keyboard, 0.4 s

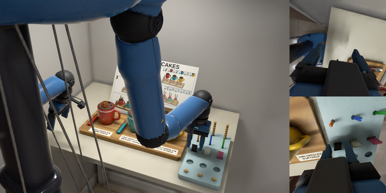R 231 788 942, 0 100 0, 93 0 -38, 40. L -357 741 1029, -26 96 10, 34 0 94, 94. Base. Camera 843, 1 51 86, 100 -3 0

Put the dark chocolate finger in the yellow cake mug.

R> f2 x23
